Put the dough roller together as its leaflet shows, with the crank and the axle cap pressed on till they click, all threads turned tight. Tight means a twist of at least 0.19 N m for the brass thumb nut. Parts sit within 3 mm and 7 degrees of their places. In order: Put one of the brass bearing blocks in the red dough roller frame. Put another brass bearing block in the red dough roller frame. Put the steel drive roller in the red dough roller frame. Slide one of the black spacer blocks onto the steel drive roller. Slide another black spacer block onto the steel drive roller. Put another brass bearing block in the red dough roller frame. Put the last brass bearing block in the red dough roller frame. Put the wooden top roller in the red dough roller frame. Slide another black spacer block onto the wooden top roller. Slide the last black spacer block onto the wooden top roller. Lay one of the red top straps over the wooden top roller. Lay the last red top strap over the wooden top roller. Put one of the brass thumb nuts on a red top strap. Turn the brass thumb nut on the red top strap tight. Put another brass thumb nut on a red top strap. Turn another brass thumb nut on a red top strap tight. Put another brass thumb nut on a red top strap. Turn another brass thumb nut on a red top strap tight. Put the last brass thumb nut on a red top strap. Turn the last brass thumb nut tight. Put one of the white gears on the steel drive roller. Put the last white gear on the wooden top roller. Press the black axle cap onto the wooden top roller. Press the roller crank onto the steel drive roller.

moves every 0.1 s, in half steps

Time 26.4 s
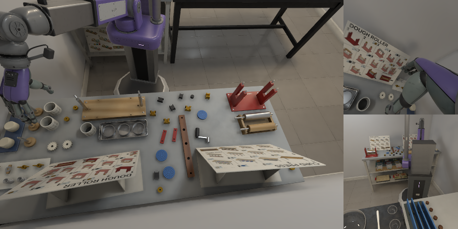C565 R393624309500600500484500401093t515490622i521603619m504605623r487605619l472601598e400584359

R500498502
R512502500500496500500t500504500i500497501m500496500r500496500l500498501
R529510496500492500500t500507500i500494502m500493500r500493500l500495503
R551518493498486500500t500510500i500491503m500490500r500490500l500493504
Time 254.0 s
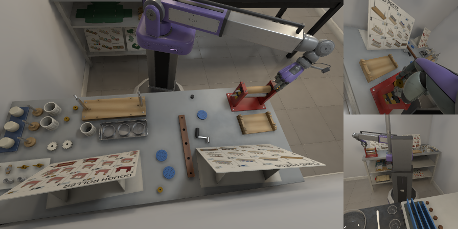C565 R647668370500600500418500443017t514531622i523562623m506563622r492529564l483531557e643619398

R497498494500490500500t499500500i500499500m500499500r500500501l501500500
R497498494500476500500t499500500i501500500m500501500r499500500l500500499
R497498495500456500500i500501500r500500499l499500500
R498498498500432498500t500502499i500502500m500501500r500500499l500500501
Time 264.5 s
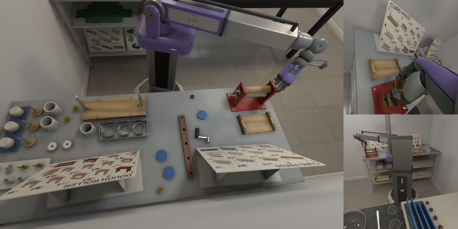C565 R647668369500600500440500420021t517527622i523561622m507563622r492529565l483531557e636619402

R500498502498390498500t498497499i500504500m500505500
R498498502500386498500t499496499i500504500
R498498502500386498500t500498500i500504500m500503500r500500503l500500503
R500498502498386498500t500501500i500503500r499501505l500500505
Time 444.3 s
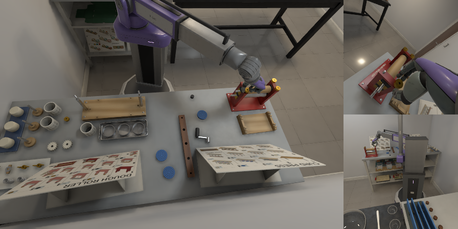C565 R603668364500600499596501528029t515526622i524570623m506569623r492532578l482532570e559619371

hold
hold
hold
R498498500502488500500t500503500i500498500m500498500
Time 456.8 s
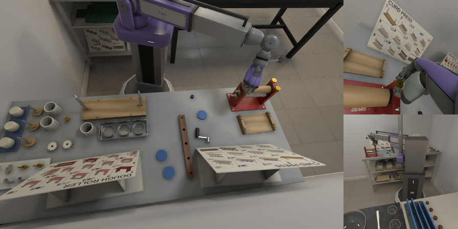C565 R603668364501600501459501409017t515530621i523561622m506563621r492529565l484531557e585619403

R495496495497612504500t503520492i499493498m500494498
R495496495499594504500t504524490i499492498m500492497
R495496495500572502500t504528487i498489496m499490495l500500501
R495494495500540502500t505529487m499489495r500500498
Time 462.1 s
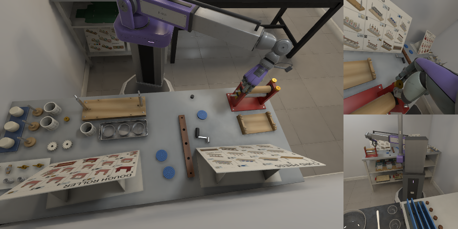C565 R603668364501600499428500431017t515529622i524560622m506562622r492529565l483531556e598619396

R494496499502540502500t502515495i499498499m500496498
R494498499502516502500t502515495i499497499
Rt501513496i499498500
Rt502518494i499496499m500494498
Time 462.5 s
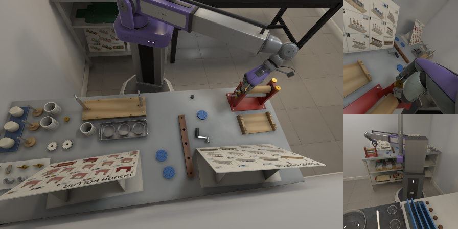C565 R603668364501600499413500450018t515529622i523560622m506562622r493529564l483531556e602619393

Rt503522491i499493498m500492497
R494496497502496502500t501511496i500497499m500496498r500500499
R494496497502490502500t500499500i500501500m500501500r500500501
R494496499502476500500r499500500
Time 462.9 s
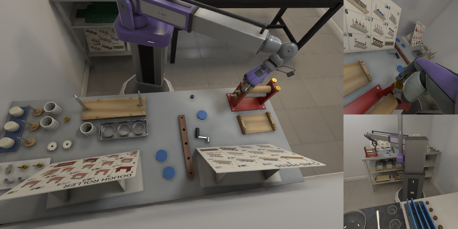C565 R602668363500600500416500446020t515527622i523560622m506562622r493529565l483531557e601619393

R496498499502456500500i500502500m500502500r500500499
R498498500500430500500t500501499i500502500r500500499
R498498500500406500500t499500499i500502500m500502500
R498498502502390500500t498498499i500504500m500504500
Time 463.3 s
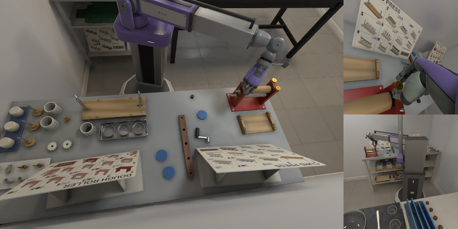C565 R603668363500600500455500411024t516525622i523563622m506565622r493529565l483531557e591619400

R497498504500386500500
R499500504500384500500t498498500
R499500504500384500500t500499500
R500498502500382498500t500501500i500502500m500501500r500500503l500500502
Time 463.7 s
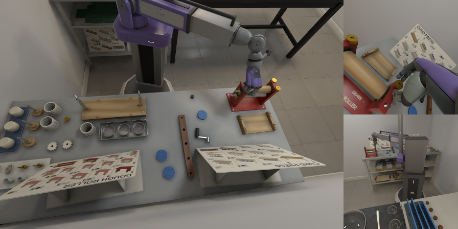C565 R603668364499600501535501407029t514523622i523566622m506568622r493529565l483531557e571619402

R498498502500382498500i500503501r499501507l499500508
R496498501500384498500m500501501r499501505l499500507
R496498501501386496500t500501501m500501501r499500503l499502509
R496496501503384496500t500501500i501501500r500501503
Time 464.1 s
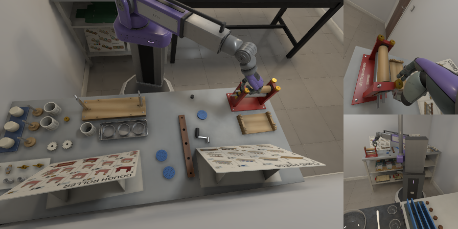C565 R603668364499600500588501453030t515524622i523569623m506569623r492530572l482531564e557619390

R497498504502384498500r500501503l500501506
R498498502502394498500r500501503l501501504
R496496501502414498500r499501503
R496496501502442498500
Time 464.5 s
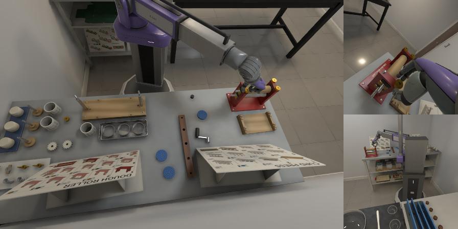C565 R603668365499600499596501528029t515525622i524569623m506569623r491531577l482532570e559619372

R498496502502472498500r500500501
hold
hold
hold
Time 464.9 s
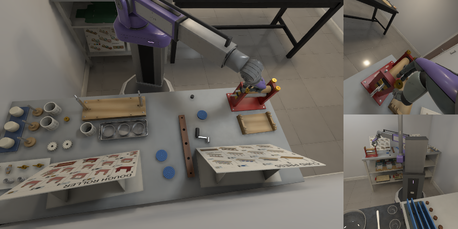C565 R603668365500600500594500535029t515525622i524569623m506569623r492531578l482532570e560619369

R498500502500488500500t500503500i500497500m500496500
R498500502500476500500t500504500i500495500m500494500
R498498500500472500500t500504500i500495500
R498498500502476500500t500504500i500496500
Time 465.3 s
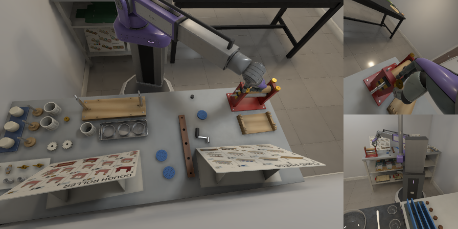C565 R603668365500600500587500549021t515528622i524564623m506564623r492531578l482532570e562619366

R498498500500498500500t501506498i499498499m500497498
R498498500500526500500t501515495i499494498m500492496r500499496l501499497
R498498502500556500500t502523491i498490497m499488495l502499496
R500496500500576500500t502522491m499488495r500499496
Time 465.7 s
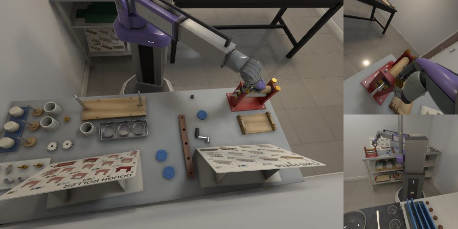C565 R603668365499600500596501526017t516531621i523562622m506563622r492530575l483531567e560619369

R500496500498590500500t502522491i498490497m499487495r500499496l502500496
R500496500498598500500t502522491r500499496l501499496
R500496498498600500500r500499496l501499496
R500496498498600500500r500499496l501500496
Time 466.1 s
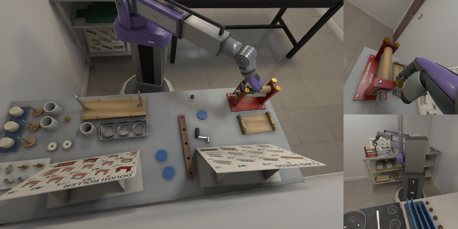C565 R603668364499600501594501467016t516531621i523561622m506563622r492529571l483530563e556619386

R498496498498602500500t501522491i499491498m500488495r500499496l501500497
R499496496498602500500t501521492i499492498m500489496r500499496l501500497
R499496496496602499500t501520492r500499496
R497498495496602501500t502518493i499494498m499490496r500500496l500501498
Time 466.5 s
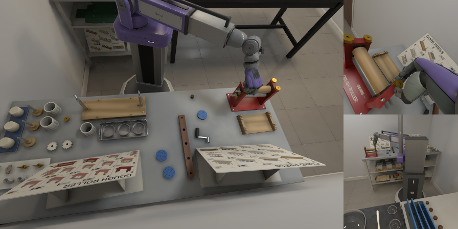C565 R603668364501600501540501408017t512530621i524560622m507563623r492528566l483530558e565619400

R497498495498600502500t503516495i499496499m499492497
R495496493500602502500t505513496i499497500
R493496495500602502500t507513496i499498500m500493497r499501498
R495498495500604502500t508512496i499497499m500496498
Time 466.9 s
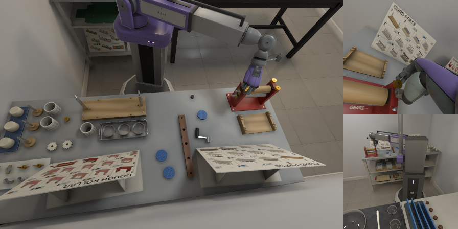C565 R602668364501600501470501405016t510530621i524561623m506560622r492529564l483531557e582619403

R498498498499602504500t509510497i499499499m500499499
R501498496499600504500t510507498m500502501
R501498496500584502500t512509498i499498499m500502501l501500501
R499498496502564502500t511515495i500496499m500496498
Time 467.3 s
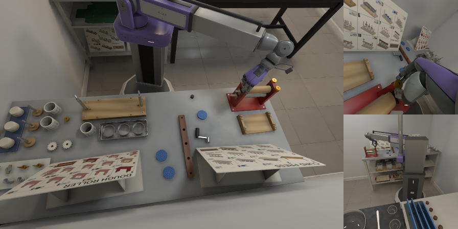C565 R602668364501600499419500442018t511529622i523562622m506562622r492529564l483531557e598619396

R497496495502536502500t510522492i499493499m499490496
Rt511525490i499491498m499488495
Rt512525490
Rt513522492i499493498m500491496
Rt513520492i498494498m500492496
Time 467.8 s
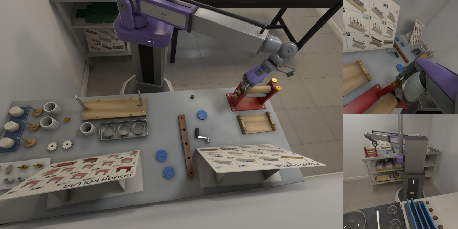C565 R602668364500600500413500450016t510530621i524561622m505560622r492529564l483531557e602619393

R497498494500498500500t507510497i499497499m500496498r500500499
R499498492500492500500t499500500i500499500m499500500r500500499l500500499
R501498492500478500500i501500500m500501500r499500500l499500500
R501498494500458500500t501500500i500501500r499500500l500500501
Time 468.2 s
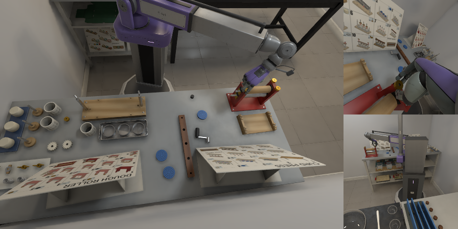C565 R602668363500600500417500444019t507527622i524560622m505561622r492529564l482531556e600619394

R500498498500434500500i500502500m500501500r500500501l501500501
R500498500500410500500t503500500i500503500m500501500r501500500l501500500
R500498502500396500500t502498499i500504500m500504500
R500498502500392500500t501498499r500500499
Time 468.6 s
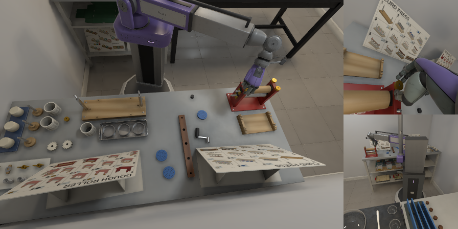C565 R603668363499600500472500404025t510525621i524564622m505564622r492529565l483531557e587619402

R500498502500390498500
R498498502500388498500
R497498504500388498500
R497498504500390498500t502501501i500502501m500502501r499501506l500499505
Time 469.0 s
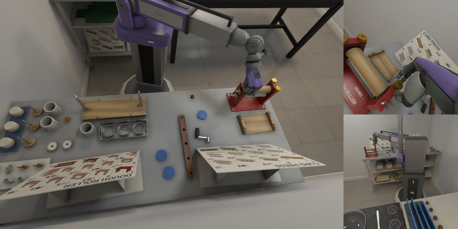C565 R603668364498600500549501413027t511524621i524566622m505566622r492529565l483531557e568619401

R497498504501402496500t503501501i500503501m501503501r499501507l500500509
R498496502501420496500t503501501m501503501r500500504l500500506
R498496502501446496500t502501500i500502500m501502500r500501503l501500505
R498498502500474498500t502501500r500501503l500502507
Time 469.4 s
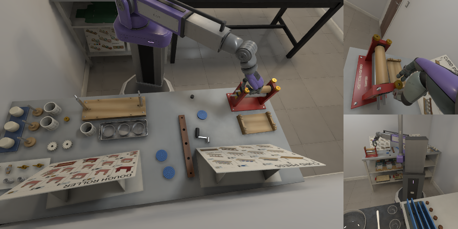C565 R603668364500600499585500447029t514525622i524569623m506569623r492530572l482530565e558619392

Rm500501500
Rr500501503l500502504
Rr500501503l500501502
Rt500501500i500498500m500498500l500500502
Rt500505500i500495500m500495500
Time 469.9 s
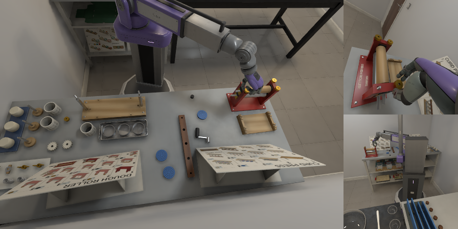C565 R603668364500600500585500448027t515526622i524568623m506568623r492532578l481532570e558619391

Ri500495500m500495500
Rt500499500i500494499m500495500
Ri500494499m500495500
Rt500499500m500495500
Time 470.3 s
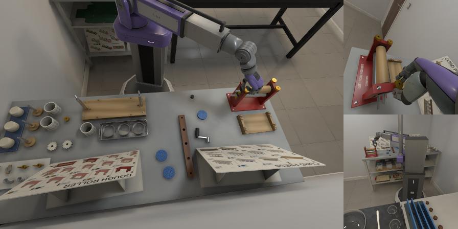C565 R603668364500600500585500448021t515526622i524562622m506563623r492532578l481532571e558619391

Rt500501500i500501500m500499500
Rt501512497i499498500m500495498r500499498l501500499
Rt503523492i498492498m499490495r500499496l502499496
Rt504529488i498487496m499485492
Rr500499496l502499496
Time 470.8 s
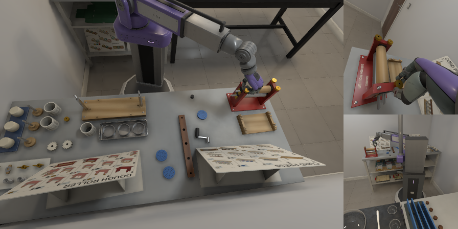C565 R603668364500600500585500448017t515529621i523561622m506561623r492531576l482531568e558619391

Rt504528488i498487496m500485493r500499496l502500496
R498498500r500499496l501500496
Rr500499496l501499496
Rt502521493i498491498m499489496r500499496l501499496
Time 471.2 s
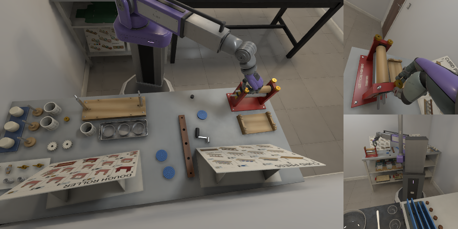C565 R603668364500600500585500448016t515529621i524560622m507561623r492529570l484530561e557619391

Rt502520493i498492498r500499496
R500498500500516500500m499489495r500499496
R498498498500544500500r500499496l500501499
R498498498500564500500t503522492i498491498m500489495r500500496l500501499
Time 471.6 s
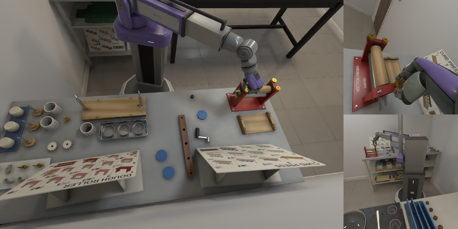C565 R603668364500600500573500432017t512528622i524560622m506560623r492528566l483530558e559619394

R498498498500572500500t505521493i498492498l500501499
R498498498500572500500t507521492l500501499
R496498497498572500500t510525490i499492497m499487494r499500497
R496498497498558500500t512528489i499491497m498486493
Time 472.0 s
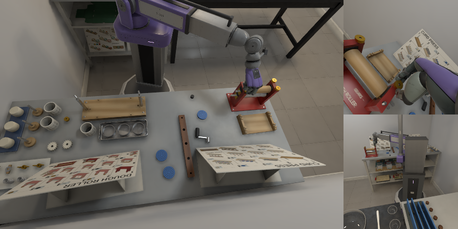C565 R603668364500600500531500405016t508529621i524558622m507561623r492529564l483531556e568619401

R498498500498532500500t513530487i498489496m498484492
R498498500500510502500t515530487i497490497
hold
Rt516529487i497489496m500485493
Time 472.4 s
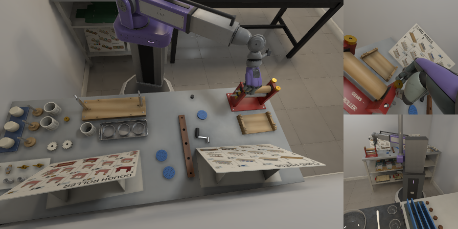C565 R603668364500600500523500403015t508529621i523559622m505560622r492528564l483531556e571619403

R500498498500502500500
R500498498500510500500
R500498498500520500500
R500498498500526500500
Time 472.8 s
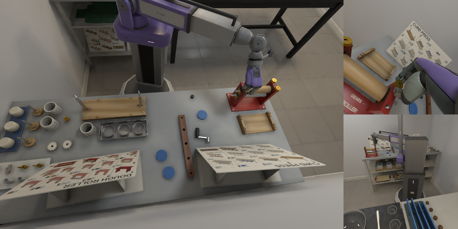C565 R603668364500600500514500401015t515529622i523558622m505560623r492528564l483531556e573619403

R498498498500526500500
hold
R496498497502506500500
hold
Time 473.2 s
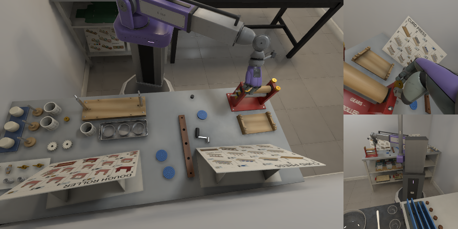C565 R603668364500600500505500400015t514529622i523558622m505560623r492528564l483531556e576619404

hold
R496498497500522500500
R496498497500544500500
R496498497500554500500
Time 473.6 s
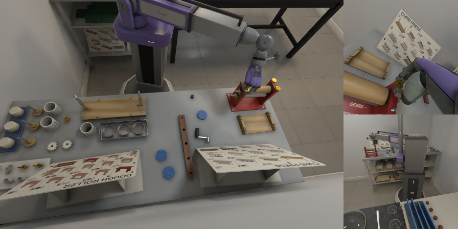C565 R603668364500600500486500401015t513529621i523558622m505561623r492528564l483531556e580619404

R496498497500552500500
R494498497500534500500
hold
hold
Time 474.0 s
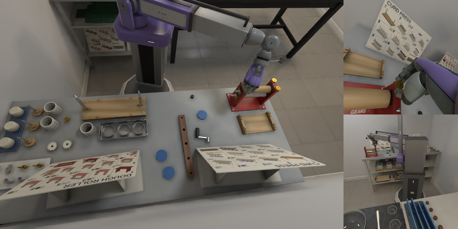C565 R603668364500600499468499405015t511529621i523558621m505561623r492528564l483531556e586619403

R494498497502524500500
R494498497502544500500
R494498497502554500500t514530487i498490497m500483492
R492498499500552502500
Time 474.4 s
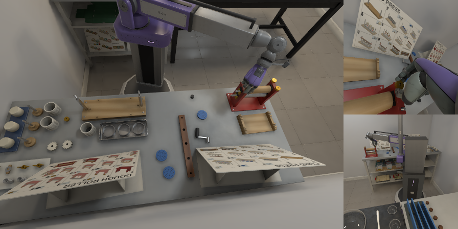C565 R603668363501600500446500416015t509529621i524557621m506562623r492528564l483531556e592619401

R492498499500536502500t517530486m499482491
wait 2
Rt518531485i497489496
hold
Rt510517495i499494499m499491497r500500499
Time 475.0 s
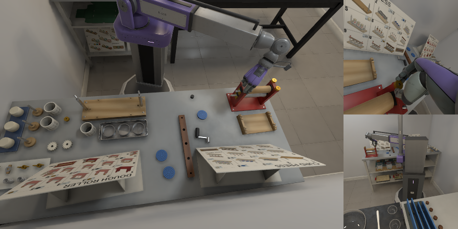C565 R603668364500600499434499425017t511528622i523559622m507561623r492528564l483531556e595619399

R498500498t499500500i501500500m501500500r500500501
Rm500501500r499500500
R498500498t501500500i500501500r500500499
Rt502500500m500501500r500500499
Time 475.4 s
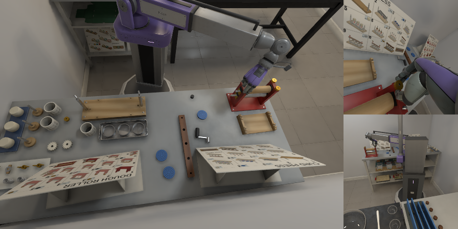C565 R603668363500600499434499425020t508526622i524559622m507562623r492528564l483531556e596619399

R498496500i500502500m500501500
Rt502496499i500506500m500505499r500500501l500500501
R498494500t505495499i500511500m500509499r500501505l500500502
R498492500t506496500i500510500m499508500r500501506l500500505
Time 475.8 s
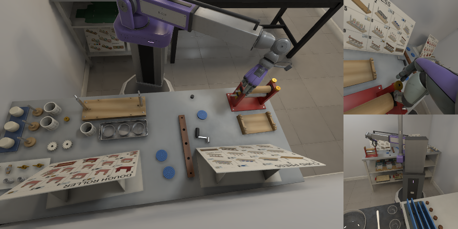C565 R603667363500600500434499425032t512522621i524568624m507569622r492529567l482531558e596619399

R498484500502498498500t504499501i500507500l500500507
R498476500502494498500t502501500i500502499r499502508l500500510
R498470500500492500500t501502500i500501500r499502507l500501508
R498474502500492500500r500501504l500501506
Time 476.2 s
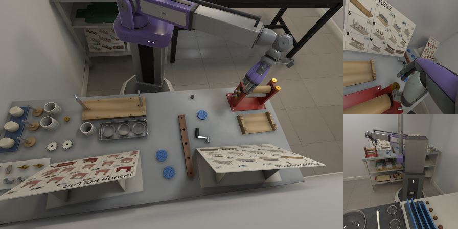C565 R603663363500600500437500422035t515522622i524572623m506572623r491531577l482531568e595615399

R498484502r500500502
Rr500500501l500501502
hold
hold
R493480493t500499500i500501500m500501500
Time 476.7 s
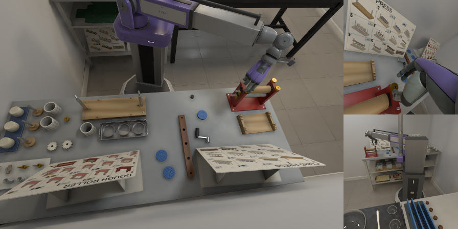C565 R603662363500600501438500422034t515523622i524572623m506572623r491531578l482532570e594613399

R486462484498504500500
R468456465498508500500m500501500
R451464447500510500500
R429478426500514500500
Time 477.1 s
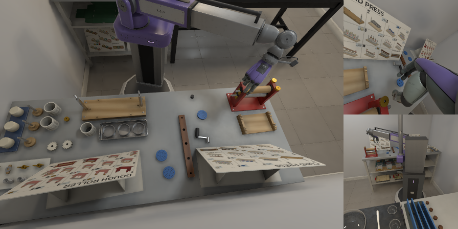C565 R595654355500600500434500425036t515522622i524573623m506573623r491531578l482532570e590607393

R413494413500518500500
R400506408500520500500
R393514409500520502500
R389520412500520502500
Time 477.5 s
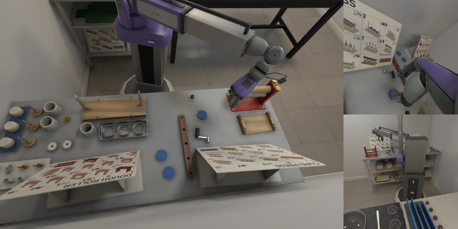C565 R574656336500600500424500435036t515522622i524573623m506573623r491531578l482532570e576608375

R386522416498520502500
R386520422498520500500
R383518428498520500500
R378520431500520502500
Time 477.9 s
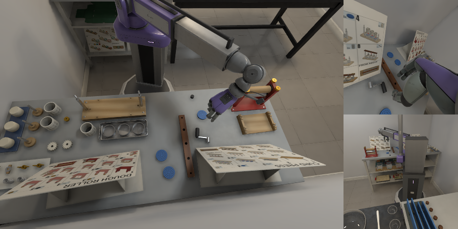C565 R550661320500600500415500447036t515522622i524573623m506573623r491531579l482532570e557612359

R375520437500520502500
R375520443498520502500
R372520448498522500500
R369520454500522500500
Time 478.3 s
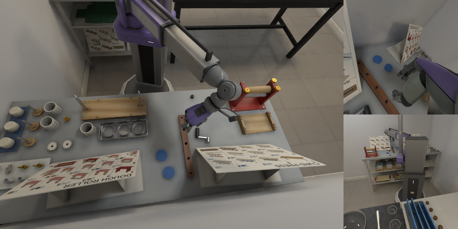C565 R524665308500600500408500461036t515522622i524573623m506573623r491531579l482532570e537616345

R365520457500520502500
R364520463500520502500
R365520469498520502500
R362520475498522502500
